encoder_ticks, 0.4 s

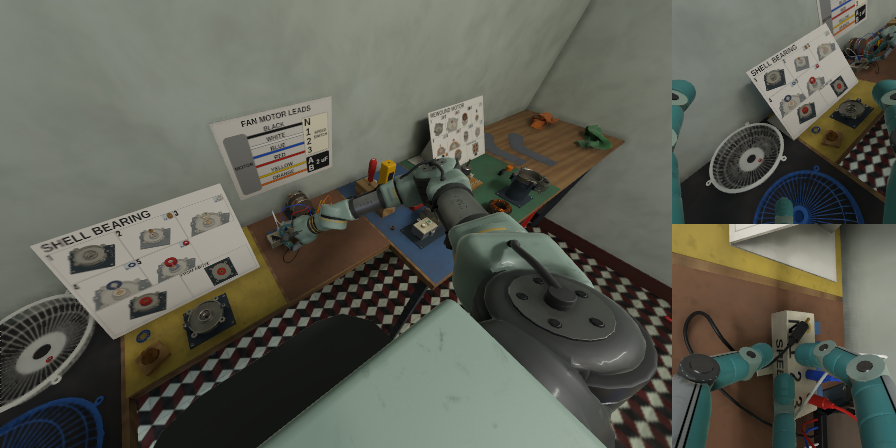R joints 72 45 -108 93 -152 21 -76, 599 -168 62, 57 46 -68, 81 -46 36, 21, tips 0 -18 147, 16 9 146, -16 9 147. L joints -32 46 79 110 -89 100 -152, 283 510 376, 80 -54 -25, -50 -84 21, 142, tips 0 82 147, 71 -41 147, -71 -41 147. Torso joints 443. Base. Head -33 48. Camera 90 -42 675, 57 -37 -74, -54 -84 0
2865,2559,815,3109,319,2292,1184,21,0,-18,147,16,9,146,-16,9,147,1688,2566,2945,3298,1034,3191,313,142,0,82,147,71,-41,147,-71,-41,147,443,0,0,2048,1675,2588

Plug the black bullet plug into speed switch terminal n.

2794,2573,892,3098,249,2269,1208,21,0,-19,147,16,9,146,-16,10,147,1688,2566,2944,3298,1033,3190,314,142,0,82,147,71,-41,147,-71,-41,147,443,0,0,2048,1676,2588
